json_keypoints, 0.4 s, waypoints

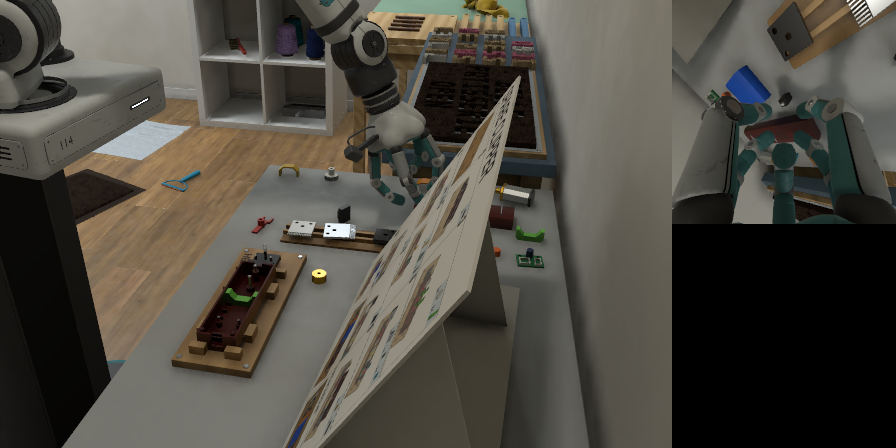R 633 227 868, 43 3 -90, -17 98 -5, 36, tips 0 -36 147, 35 -11 147, 12 17 147, 12 -17 93, -19 -6 147. Base. Camera 842 -751 1364, -30 81 -50, 94 34 0
{"arm": {"points": [581.5, 223.3, 976.8, 637.7, 199.3, 869.9, 628.1, 253.9, 866.9], "thumb": [0.0, -36.2, 146.5], "index": [35.2, -11.2, 146.9], "middle": [12.0, 16.7, 147.0], "ring": [12.1, -16.6, 93.0], "little": [-19.5, -6.1, 146.5]}, "base": [0.0, 0.0, 0.000]}

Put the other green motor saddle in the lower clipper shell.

{"arm": {"points": [629.7, 224.1, 969.8, 706.9, 209.7, 874.9, 670.7, 247.4, 856.0], "thumb": [0.0, -36.8, 147.2], "index": [35.2, -11.1, 146.8], "middle": [11.9, 16.7, 147.0], "ring": [12.0, -16.5, 93.0], "little": [-19.4, -6.0, 146.5]}, "base": [-0.7, 0.5, 0.000]}
